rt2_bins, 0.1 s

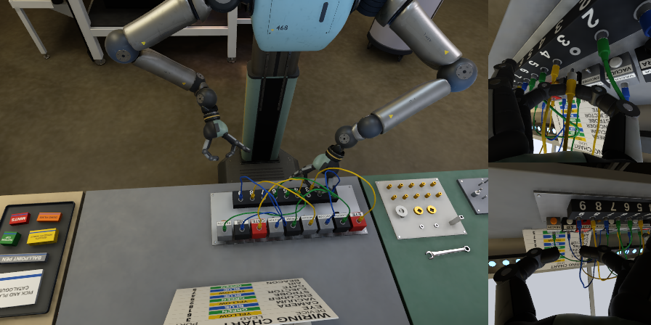R 338 -252 131, 79 21 -58, -25 97 1, 25, tips 0 -22 129, 23 103 129, 0 20 130, -23 100 132. L 465 64 99, 34 -41 -85, 72 69 -4, 7, tips 0 15 128, 23 -78 145, 0 -10 131, -23 -77 146. Base. Camera 975 -278 1049, -56 9 -83, 9 99 5

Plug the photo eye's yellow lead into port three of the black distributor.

0 128 128 128 128 128 127 204 128 128 128 128 128 128 128 128 128 128 128 128 128 128 128 128 128 128 255 128 128 128 128 128 128 128 128 128 128 128 128 128 128 128
